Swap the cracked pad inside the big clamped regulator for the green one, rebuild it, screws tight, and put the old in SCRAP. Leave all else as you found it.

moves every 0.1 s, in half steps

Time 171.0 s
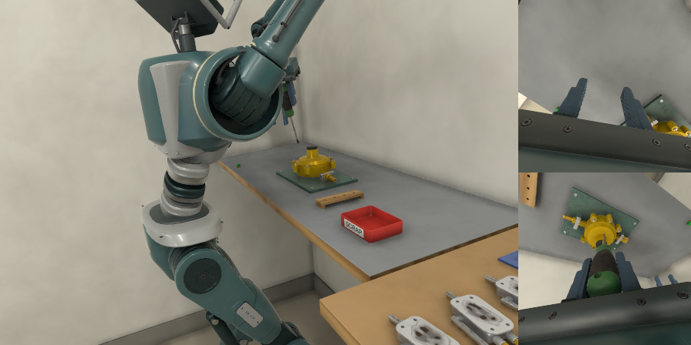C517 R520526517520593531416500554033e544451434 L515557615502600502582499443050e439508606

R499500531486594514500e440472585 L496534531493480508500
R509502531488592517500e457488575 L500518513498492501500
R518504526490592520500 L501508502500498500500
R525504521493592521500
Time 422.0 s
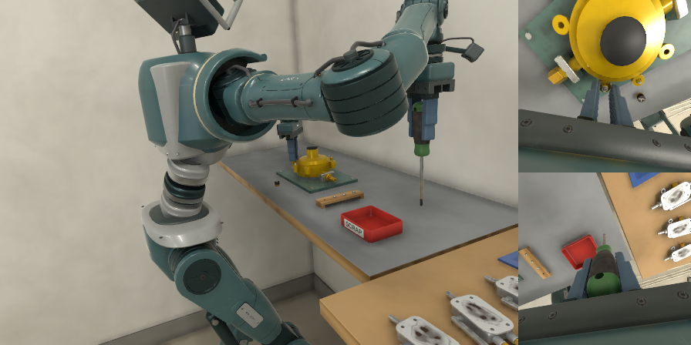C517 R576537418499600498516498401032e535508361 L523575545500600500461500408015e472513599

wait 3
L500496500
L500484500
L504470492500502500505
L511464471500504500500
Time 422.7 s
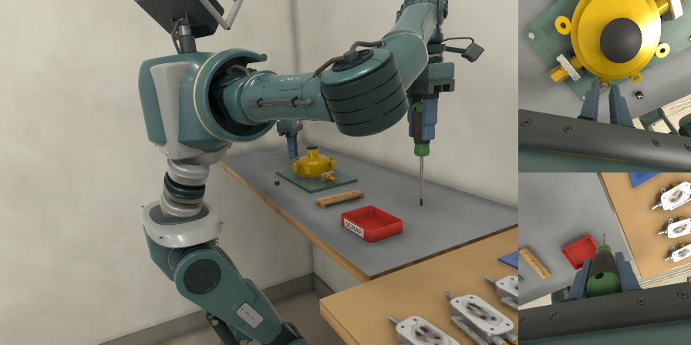C517 R576537418499600498516498401032e535508361 L523573545500600500461500408015e472512599

L519468444500508500500
L530480412500512500500
L536492390500514500500
L538504381500512500500e597498423
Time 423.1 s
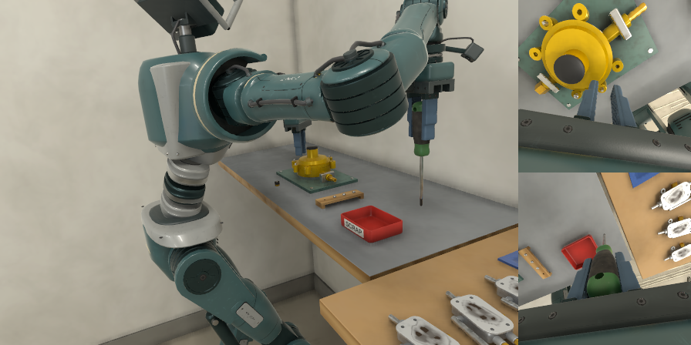C517 R576537418499600498516498401032e535508361 L529567527500600500453500412020e488510590

L538512381499510498500
L538518383499510498500
L538526383500512500500
L539532385500512500500
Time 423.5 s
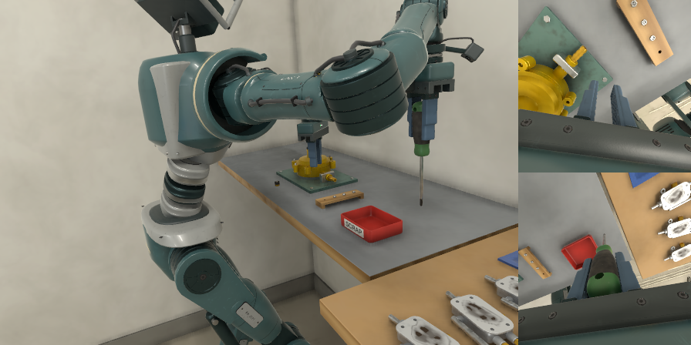C517 R576537418499600498516498401032e535508361 L538571502500600501446500416020e506512569

L534536394499512498500
L529540414499512498500e532520418
L522540437499510498500e522516434
L514532466
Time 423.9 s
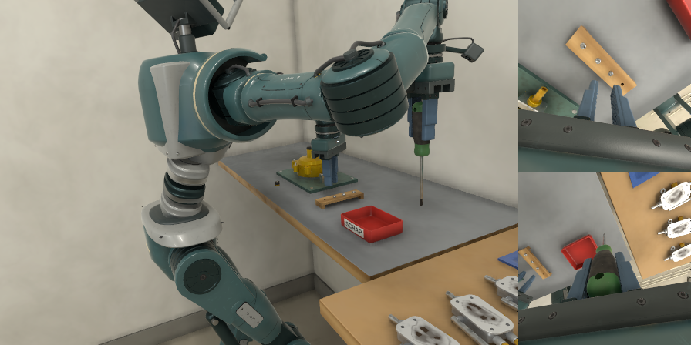C517 R576537418499600498516498401032e535508361 L544579483500600501439500420020e514517551

L506524485
hold
hold
hold
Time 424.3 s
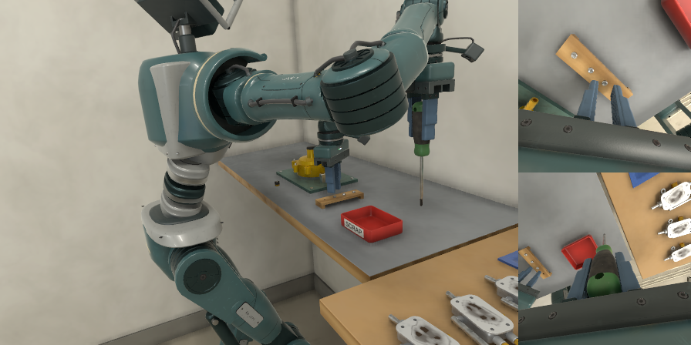C517 R576537418499600498516498401032e535508361 L545582481500600500439500421020e515519549

L500508500
L500518500500502500500
L497522500
L498520501
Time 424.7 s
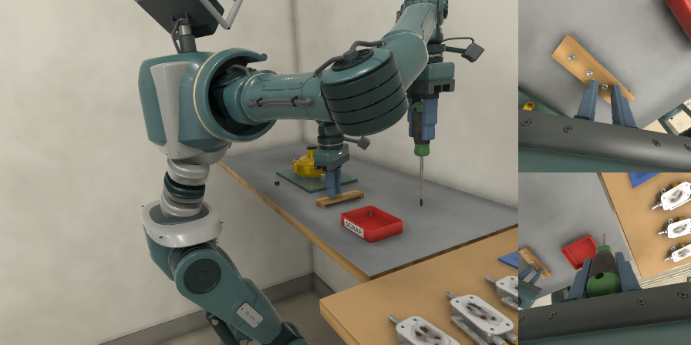C517 R576537418499600498516498401032e535508361 L544586481500600500438500421020e515520548

L500512500
hold
hold
hold
L500500500500500500480
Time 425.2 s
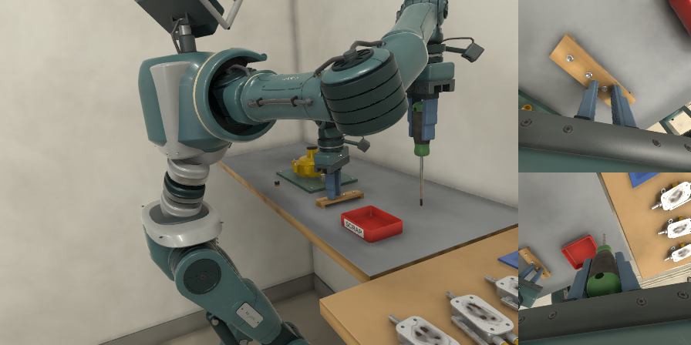C517 R576537418499600498516498401032e535508361 L545587481500600500438500421020e514521548

hold
hold
hold
hold
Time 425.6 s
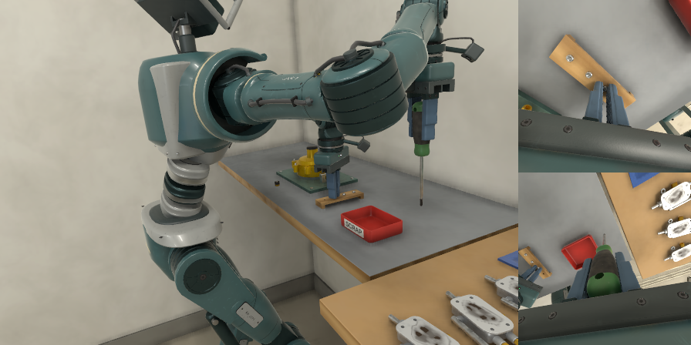C517 R576537418499600498516498401032e535508361 L545587481500600500438500421007e514521548

hold
hold
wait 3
L500496500
L500490500
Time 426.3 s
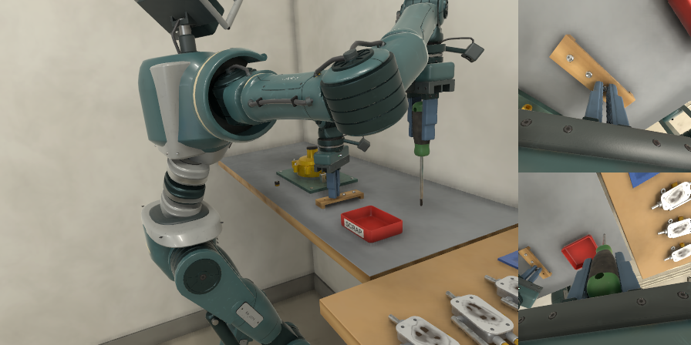C517 R576537418499600498516498401032e535508361 L545586481500600500438500421007e514521548

L500482500
L500476500
L501472504500498500500
L500470510
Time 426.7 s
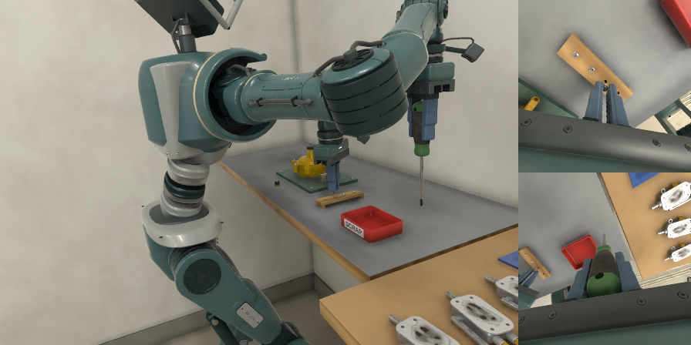C517 R576537418499600498516498401032e535508361 L545581481500600500439500421007e515519549

L504464528500496500500
L511456555500490500500
L514456578498486501500
L515462590500486500500e474472567
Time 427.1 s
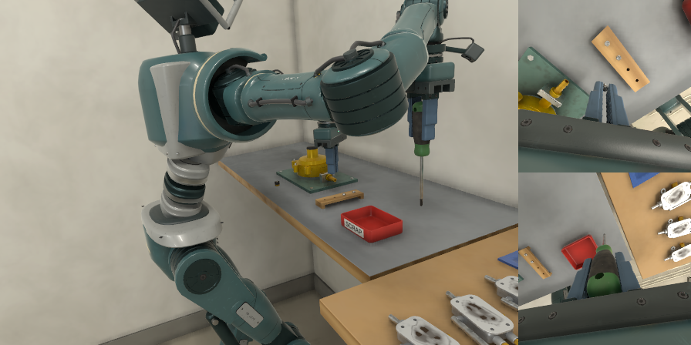C517 R576537418499600498516498401032e535508361 L547572494500600500445500416007e512514558

L514468596501488502500
L517474599501490502500
L516482602500490500500
L516488604500488500500
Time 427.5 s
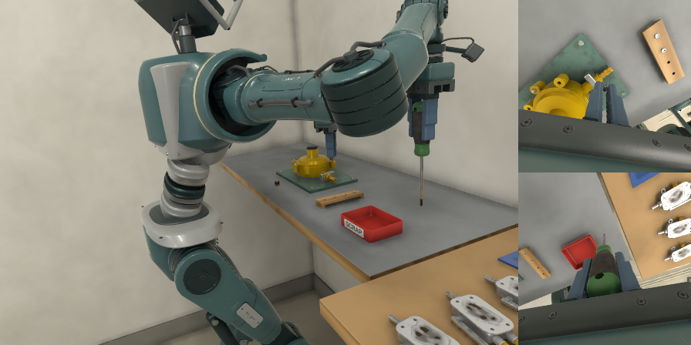C517 R576537418499600498516498401032e535508361 L550567513500600500451500413007e504511573

L514498596500486500500
L514510586502486499500
L511520563502490499500
L507522535501494502500
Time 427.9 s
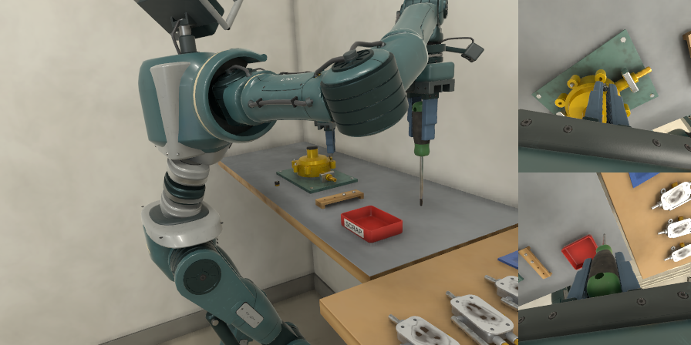C517 R576537418499600498516498401032e535508361 L553569532500600500460500408007e497512582

L501518514e497502502
L500510503
hold
hold
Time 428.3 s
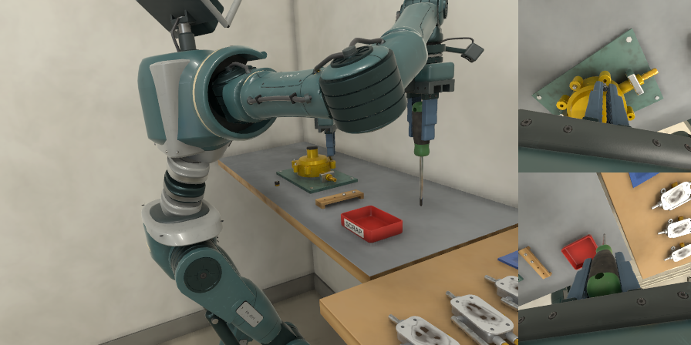C517 R576537418499600498516498401032e534507361 L553571533499600500461500408007e496512582

hold
L500502500499500498500
L502506499
L502512499
L500516500
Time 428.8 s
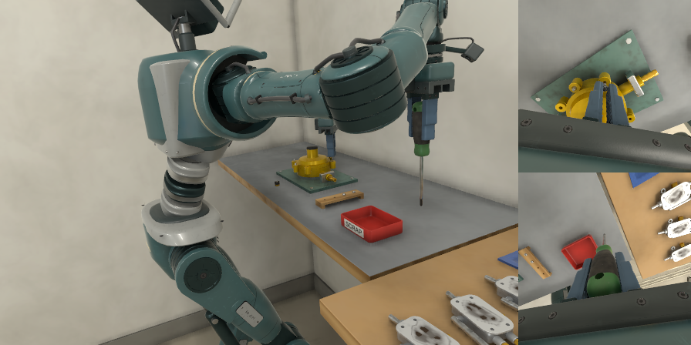C517 R576537418499600498516498401032e534507361 L553572533500600499461500408007e496513582

L500518500
L500516500
L500510500
hold
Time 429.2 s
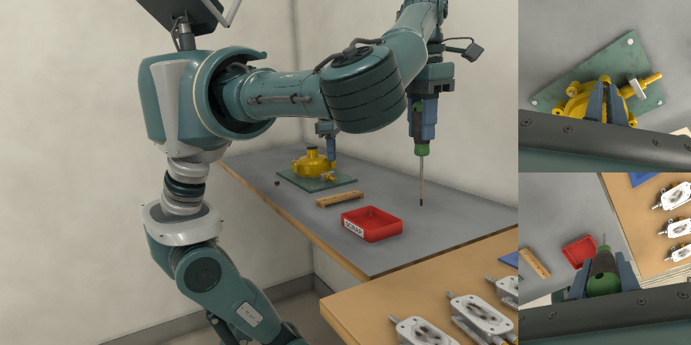C517 R576537418499600498516498401032e534507361 L553575533500600499461500408007e496515582

hold
L500504500500498500510
L500504500500498500508
hold
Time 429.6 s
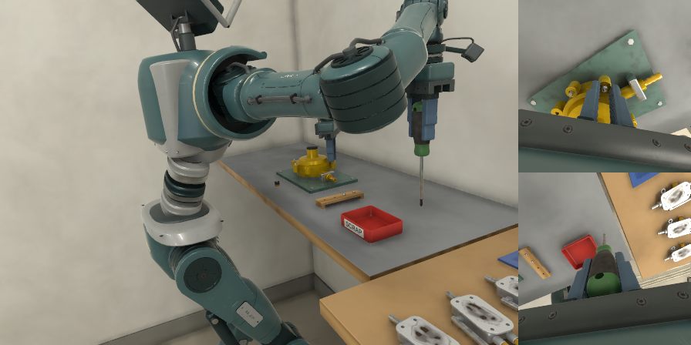C517 R576537418499600498516498401032e534507361 L553576533500600499461499408015e496515582

hold
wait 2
L500492500
L500478497
L498470478502504499505
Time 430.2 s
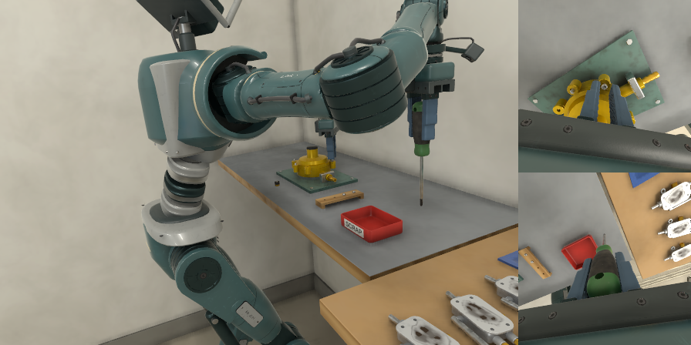C517 R576537418499600498516498401032e534507361 L553573532500600500461500408015e496514582

L498468448500512500500
L498476420500516500500
L498490404500514500500
L498504400500512500500e544500437
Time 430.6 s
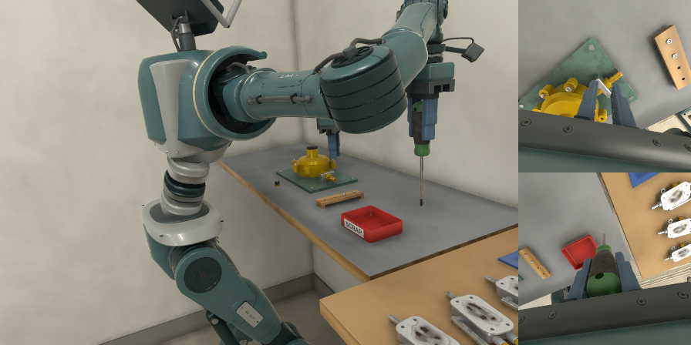C517 R576537418499600498516498401032e534507361 L552569514500600500452500412020e503512574

L496512401500512500500e540504435
L496520401500512500500e536508433
L497528403500512500500e534514427
L498534410500514500500e527522431
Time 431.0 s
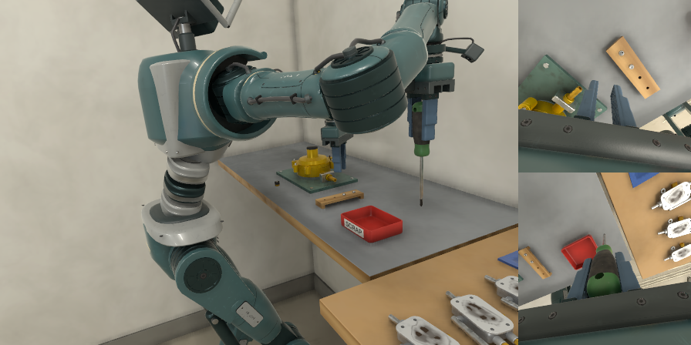C517 R576537418499600498516498401032e534507361 L552574493500600500444500417020e512514559

L498540423499514498500e520524438
L498540446499510498500e513520454
L498532471
L500520490500502500500
